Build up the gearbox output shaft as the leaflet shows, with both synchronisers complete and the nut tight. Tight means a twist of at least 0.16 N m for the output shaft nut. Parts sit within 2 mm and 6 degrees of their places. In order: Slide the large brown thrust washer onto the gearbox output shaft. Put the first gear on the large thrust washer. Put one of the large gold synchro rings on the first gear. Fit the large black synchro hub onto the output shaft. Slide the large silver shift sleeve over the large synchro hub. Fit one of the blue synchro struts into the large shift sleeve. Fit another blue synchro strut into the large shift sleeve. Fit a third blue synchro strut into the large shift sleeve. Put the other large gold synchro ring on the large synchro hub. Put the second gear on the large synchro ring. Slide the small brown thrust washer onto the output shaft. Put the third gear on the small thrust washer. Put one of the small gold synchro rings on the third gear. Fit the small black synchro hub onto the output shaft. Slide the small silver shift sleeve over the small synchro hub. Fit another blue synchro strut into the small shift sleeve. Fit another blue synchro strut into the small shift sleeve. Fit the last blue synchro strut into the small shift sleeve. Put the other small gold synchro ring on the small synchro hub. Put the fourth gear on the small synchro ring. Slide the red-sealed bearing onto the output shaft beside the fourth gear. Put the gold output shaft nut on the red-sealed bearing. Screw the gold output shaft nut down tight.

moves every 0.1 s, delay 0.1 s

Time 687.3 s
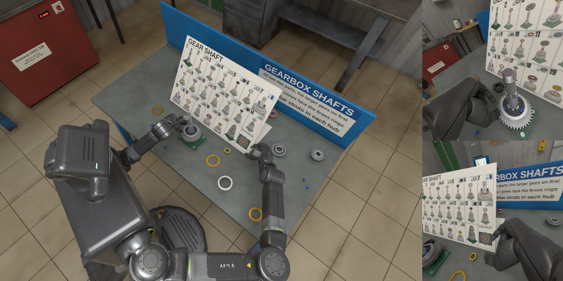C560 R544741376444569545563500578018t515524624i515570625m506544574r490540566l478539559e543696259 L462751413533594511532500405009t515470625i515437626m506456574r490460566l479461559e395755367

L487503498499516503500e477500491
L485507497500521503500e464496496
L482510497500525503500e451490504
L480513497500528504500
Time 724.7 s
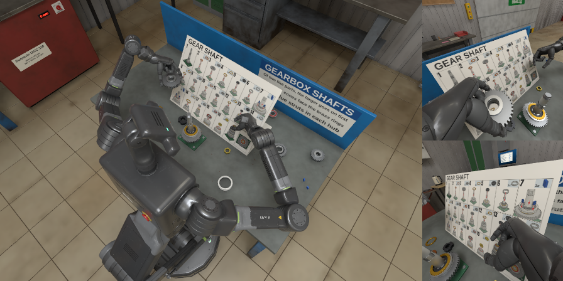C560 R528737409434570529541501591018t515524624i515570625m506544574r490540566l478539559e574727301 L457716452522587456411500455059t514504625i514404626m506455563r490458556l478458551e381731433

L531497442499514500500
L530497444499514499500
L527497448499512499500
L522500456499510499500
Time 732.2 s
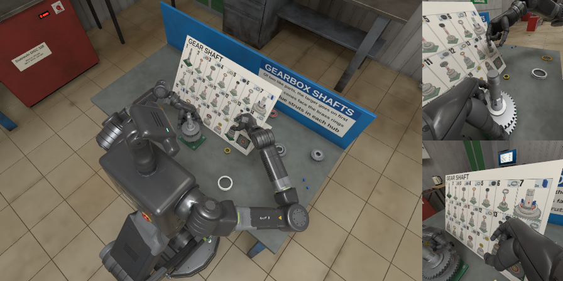C560 R528737409434570529541501591018t515524624i515570625m506544574r490540566l478539559e573727301 L475755422508587451402500482072t515512623i515394623m506456574r490460566l479461559e383751420

L488498536t500498501i500510502
L479504531499500500500t500492501i500516502
L470511523498500499500t500488501i500517495
L459517517497500499500t500487501i500514489e473499485
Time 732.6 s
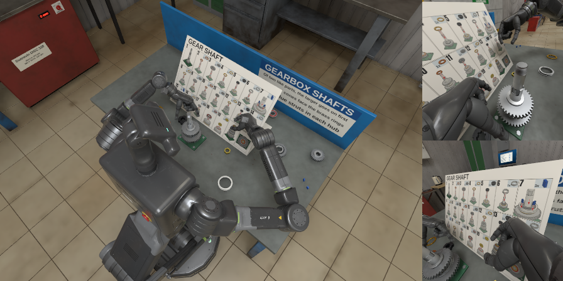C560 R528737409434570529541501591018t515524624i515570625m506544574r490540566l478539559e573727301 L468756435509586450402500482061t515508624i515407625m506456574r490460566l479461559e379748420

L453521516497500500500i500509487
L451523515497500500500
L453522514497501500500t500499497i500502495
L460519511497501500500t500495493
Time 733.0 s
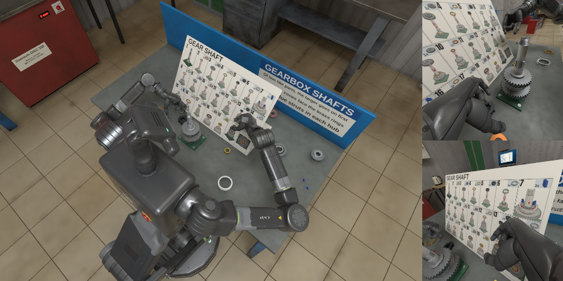C560 R528737409434570529541501591018t515524624i515570625m506544574r490540566l478539559e573727301 L450764442510584446402500482044t515497625i515420611m506456574r490460566l479461559e368747413

L467515509498500500500t500490485
L476510507499500500500t500489491i500503499
L484506504t500487501i501511497m500500497r500500498l500500498
L492503502t500503502i500499500m499500500r500500501l500500501
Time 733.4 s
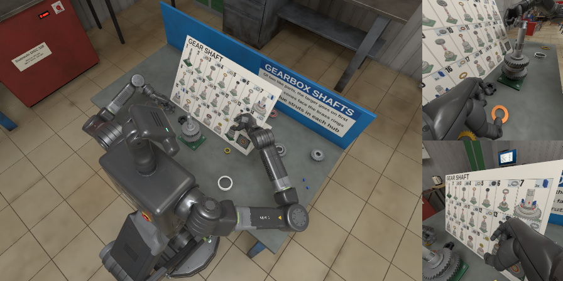C560 R528736409434570529541501591018t515524624i515570625m506544574r490540566l478539559e573727301 L437770445510582444402501482031t516485613i516422609m506456574r490460566l479461559e363746409

Lt500502495i500497501m500500501r500500501l500500501
Lt500504491i499494501
hold
hold
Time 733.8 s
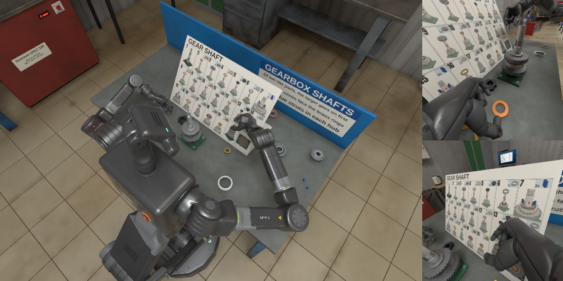C560 R528737409434570529541501591018t515524624i515570625m506544574r490540566l478539559e573727301 L436771445510582444402500483032t516486610i516421609m506456575r490460566l478461560e363746409

hold
L503505494499500500500
L505511489
L507519484
L508522483
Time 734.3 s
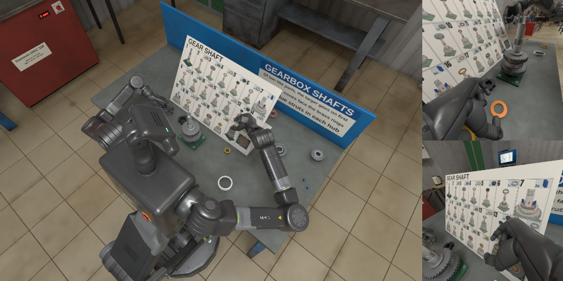C560 R528737409434570529541501591018t515524624i515570625m506544574r490540566l478539559e573727301 L437774443510582443402500483032t516486608i515421609m506456575r490460566l478461560e363748407

L506523486
L503519493
L501513498
L501508500t500497498i500503498
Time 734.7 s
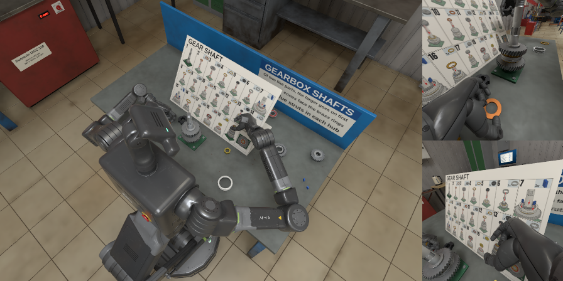C560 R528736409434570529541501591018t515524624i515570625m506544574r490540566l478539559e573727301 L439782439510582443401500483032t516486608i515421609m506456575r490460566l478461560e364751403

L501504500t501491498i501508498
L501502499t502488499i502511499
Lt501495500i500501500
Lt499497499i500504498m500500498r500500499l500500499
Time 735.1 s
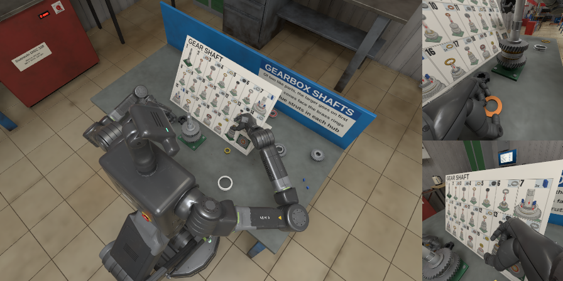C560 R528736409434570529541501591018t515524624i515570625m506544574r490540566l478539559e573727301 L439784439510582443402500483027t517482608i517424609m506456575r490460566l478461560e364752403

Lt499494498i501507497m500500497r500500497l501500497
Lt499493498i501509497m500500497
Lm500500497r500500497l501499497
Lt499491498i501509498m500500497r500500497l501499497
Lm500500497r500500497
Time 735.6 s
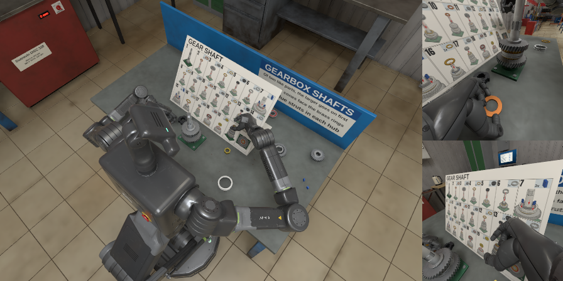C560 R528736409434570529541501591018t515524624i515570625m506544574r490540566l478539559e573727301 L439784439510582443402500483027t517483607i516424608m506456571r490460563l479461556e364752403

L500499499m500500497r500500497l500500498
L500497499
L500493499m500500497r500499497l500500498
L500488499
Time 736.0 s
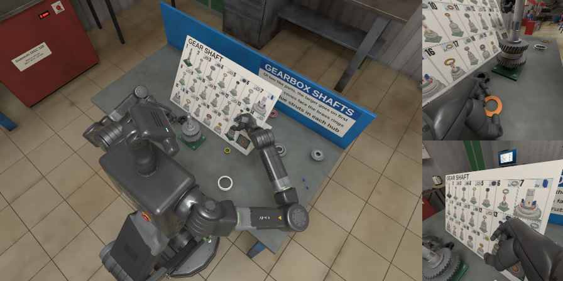C560 R528737409434570529541501591018t515524624i515570625m506544574r490540566l478539559e573727301 L439784438510582443402500483027t516482607i516424608m507456567r490460559l479460554e364752403

L502481498i502510497m500500497l500499498
L505472497r499499498
L510463494
L515455490m500499498r499499499l500499499
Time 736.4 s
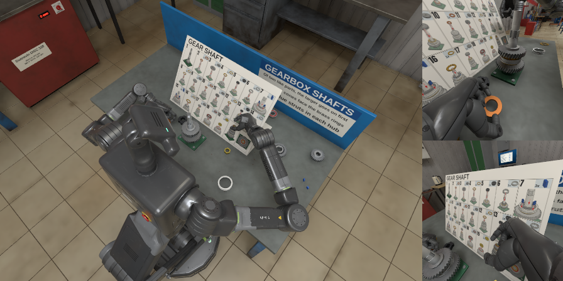C560 R528736409434570529541501591018t515524624i515570625m506544574r490540566l478539559e573727301 L441775438510582443402500482027t516482607i517424608m507456564r490459557l479459552e363749405

L519449487
L521445486
L522443486t501491498r500498499
L521444486
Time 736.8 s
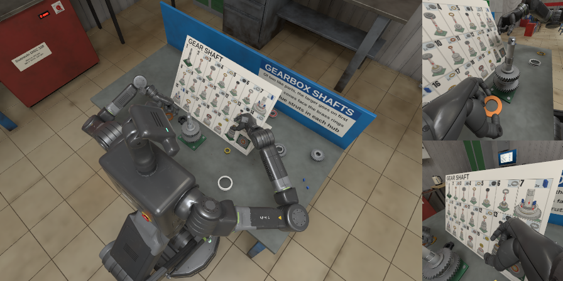C560 R528736409434570529541501591018t515524624i515570625m506544574r490540566l478539559e573727301 L448755433510582444402500483028t516482607i517424608m507455562r490458556l478458551e365744413

L521443486e516484528
L521444485e520483529
L523449485
L526456483
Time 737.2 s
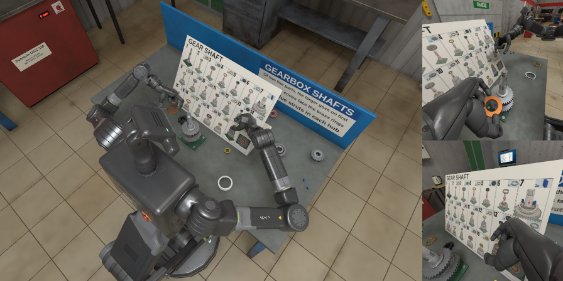C560 R528737409434570529541501591018t515524624i515570625m506544574r490540566l478539559e573727301 L457733428510582444402500483028t516482607i517424608m507455562r490457556l478458551e372737425

L529468480
L534481477
L533495478
L528506482
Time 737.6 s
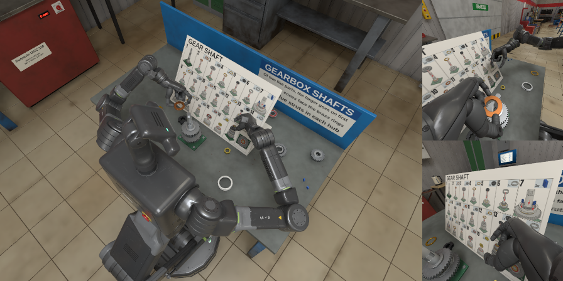C560 R528737409434570529541501591018t515524624i515570625m506544574r490540566l478539559e573727301 L469722420509582443401499483028t516482607i517424608m507455562r490457555l478458551e384734433

L517512488
L508515493
L501512497
hold
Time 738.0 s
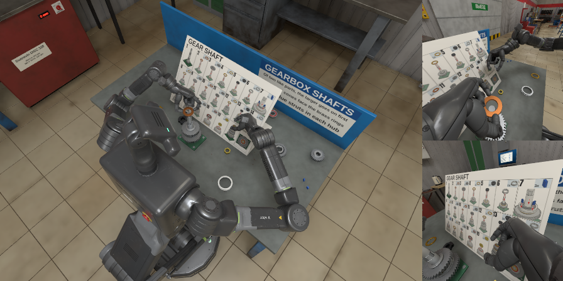C560 R528737409434570529541501591018t515524624i515570625m506544574r490540566l478539559e573727301 L476727416510582443402500483028t516482607i517424608m507455562r490457555l478458551e387738432

hold
hold
L500506500
L500514501
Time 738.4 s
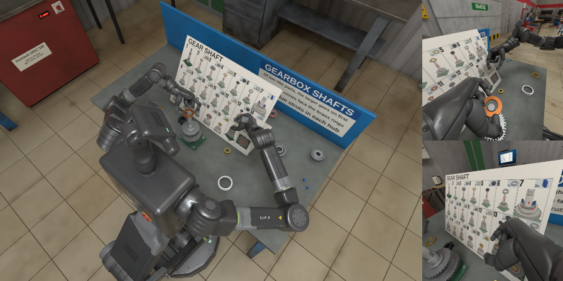C560 R528737409434570529541501591018t515524624i515570625m506544574r490540566l478539559e573727301 L476729416510582443402500483028t516482607i517424608m507455562r490457555l478458551e386738432

L499523500
L499527500
L499524499
L500518499
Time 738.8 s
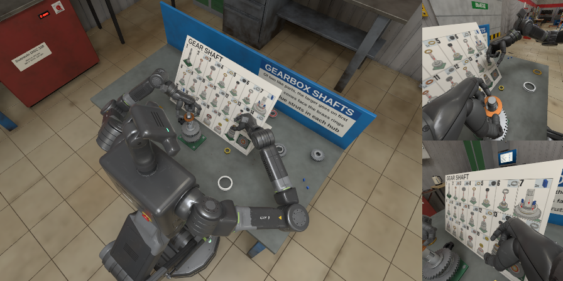C560 R528737409434570529541501591018t515524624i515570625m506544574r490540566l478539559e573727301 L476739417510582443402500483028t516482607i517424608m507455562r490457556l478458551e382742427

L500512499e498507494
L500509499e499506495
L500507499e499504496
L500505499
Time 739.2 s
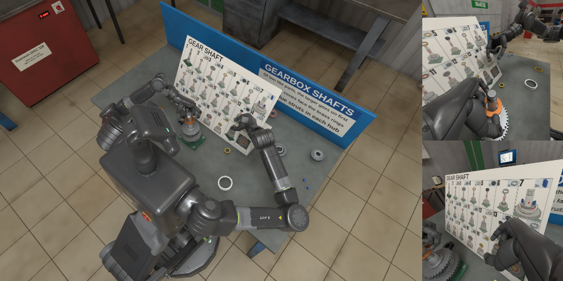C560 R528737409434570529541501591018t515524624i515570625m506544574r490540566l478539559e573727301 L476743417510582443402500483028t516482607i517424608m507455562r490457555l478458551e382744425

L500503499
hold
hold
hold
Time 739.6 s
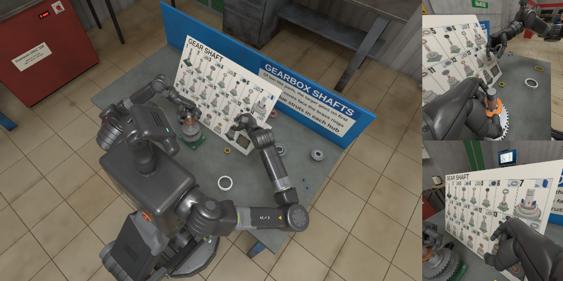C560 R528737409434570529541501591018t515524624i515570625m506544574r490540566l478539559e573727301 L476744417510582443402500483028t516483607i517424608m507455562r490457555l478458551e381744425

L499505499
L499512499
L500518499
L500520499
L500517500t501491497i500509497
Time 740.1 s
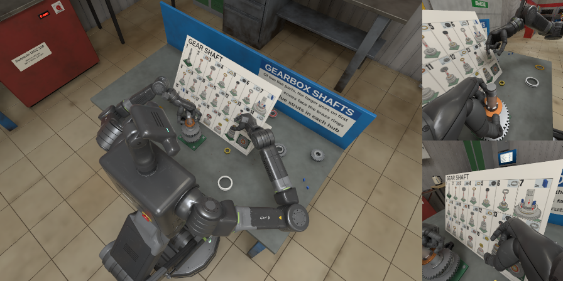C560 R528737409434570529541501591018t515524624i515570625m506544574r490540566l478539559e573727301 L476750416510582443402500483028t516483607i517424608m507455562r490457555l478458551e380747422

L499512500
L500508499
L500506499t500493498i501507498
L500503499t500498499i500503499
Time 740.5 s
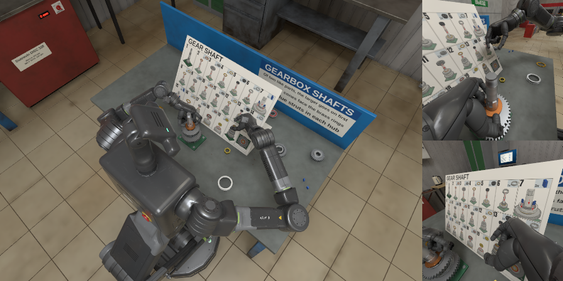C560 R528737409434570529541501591018t515524624i515570625m506544574r490540566l478539559e573727301 L476755416510582443402500483028t517482607i516424608m507455562r490457556l478458551e379748420

Lt500501500i500499500
Lt500502501
Lt500503501i500498500
Lt499503502i499497502m500501502r500501502l500501501
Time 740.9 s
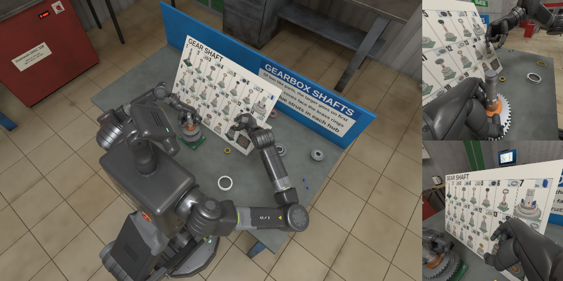C560 R528737409434570529541501591018t515524624i515570625m506544574r490540566l478539559e573727301 L476756416510582443402500483030t517484608i516423608m507455562r490457555l478458551e378748420

Lm500501506r500502504l500501504
Li500499501m500500507r500503505l500501503
Lt499500500m500500506r500501506l501501505
Lm500500506
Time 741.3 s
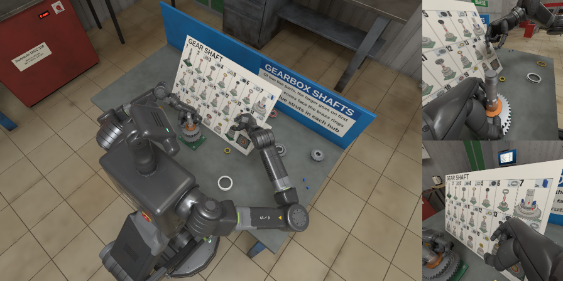C560 R528737409434570529541501591018t515524624i515570625m506544574r490540566l478539559e573727301 L476756416510582443402500483033t516486609i516420610m507456569r490460561l478460555e378748420

Lm500501504r500499503l500500503
Lm500500503r500500502l500500502
Lm500500503
hold
R502498496t500494500i500506500 L500496500m499500503r500501501
R507495490500499499500t500488500i500511500 L499491502l501501501
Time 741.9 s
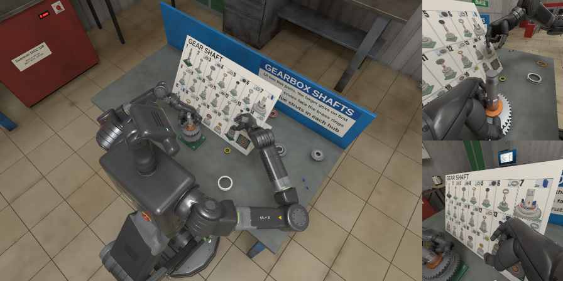C560 R528737409434570529541501591018t515524624i515570625m506544574r490540566l478539559e574727300 L475756417510582443402500482032t516486609i516421610m506457574r490459565l478460558e379748420

R513491482500498498500t500484500i500516500 L498488509
R519488474499497498500t500482500i500517500 L497490519m500500499
R527486468499497497500t500482500i500517500 L495494530
R537486465499496496500t500486500i500514500 L493497537
